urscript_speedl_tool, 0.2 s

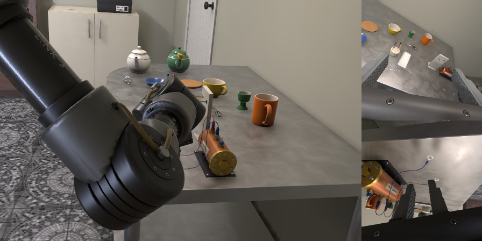R 6 423 834, 14 76 63, -94 31 -16, 24. L -332 89 1272, 91 40 12, 26 -30 -92, 110. Camera 1298, 3 37 93, 100 -8 0

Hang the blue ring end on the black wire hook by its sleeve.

speedl(in_tool([0.037, 0.036, 0.049, 0.11, 0.07, 1.27]), a=5) # right
rq_move(200) # right
speedl(in_tool([0.000, 0.000, 0.000, 0.00, 0.00, 0.00]), a=5) # left
rq_move(0) # left
